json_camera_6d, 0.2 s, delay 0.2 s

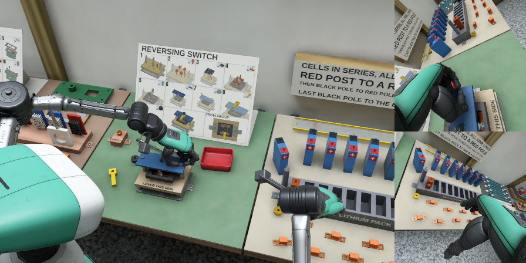R 262 206 1007, 5 72 69, 68 -53 50, 96, tips 15 -12 123, 21 106 124, 4 106 125, -13 107 122, -28 104 102. L -46 103 1313, 5 73 69, -100 6 1, 6, tips 18 -32 106, 18 -62 108, 7 -43 74, -10 -40 66, -22 -40 59. Base. Camera 1926, -5 -72 -69
{"right": {"position": [0.262, 0.206, 1.007], "rotation": [-0.727, -0.447, 0.520, 0.684, -0.530, 0.501], "gripper": 0.096, "thumb": [0.015, -0.012, 0.123], "index": [0.021, 0.106, 0.124], "middle": [0.004, 0.106, 0.125], "ring": [-0.013, 0.107, 0.122], "little": [-0.028, 0.104, 0.102]}, "left": {"position": [-0.046, 0.103, 1.313], "rotation": [0.039, 0.685, -0.728, -0.998, 0.065, 0.008], "gripper": 0.006, "thumb": [0.018, -0.032, 0.106], "index": [0.018, -0.062, 0.108], "middle": [0.007, -0.043, 0.074], "ring": [-0.010, -0.040, 0.066], "little": [-0.022, -0.040, 0.059]}, "base": [0.000, 0.000, 0.000]}

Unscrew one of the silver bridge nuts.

{"right": {"position": [0.262, 0.206, 1.007], "rotation": [-0.728, -0.447, 0.520, 0.684, -0.529, 0.502], "gripper": 0.096, "thumb": [0.015, -0.012, 0.123], "index": [0.021, 0.106, 0.124], "middle": [0.004, 0.106, 0.125], "ring": [-0.013, 0.107, 0.122], "little": [-0.028, 0.104, 0.102]}, "left": {"position": [-0.045, 0.103, 1.314], "rotation": [-0.654, 0.545, -0.524, -0.755, -0.424, 0.501], "gripper": 0.005, "thumb": [0.019, -0.032, 0.106], "index": [0.018, -0.062, 0.108], "middle": [0.007, -0.043, 0.074], "ring": [-0.010, -0.040, 0.065], "little": [-0.021, -0.039, 0.059]}, "base": [0.000, 0.000, 0.000]}
